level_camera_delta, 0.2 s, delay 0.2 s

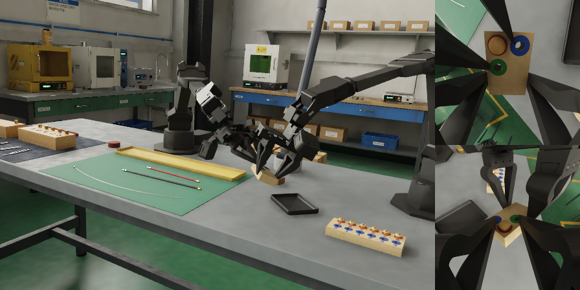R 118 244 888, 63 61 -49, -48 -19 -86, 29. L 136 263 853, -41 91 4, 90 40 18, 44. Camera 1201, 1 23 97, 100 -6 0

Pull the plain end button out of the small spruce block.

R500500502500500500497 L500500500500500500490
